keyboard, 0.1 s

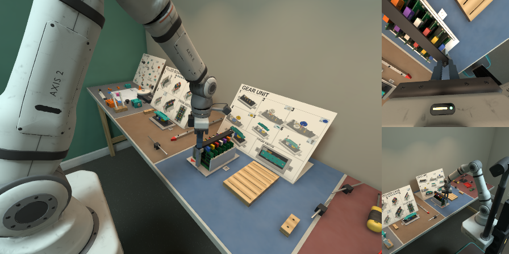R 44 387 543, 0 100 0, 0 0 -100, 15. Base. Camera 517, 2 51 86, 100 -3 0

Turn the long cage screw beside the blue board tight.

> q10 x15
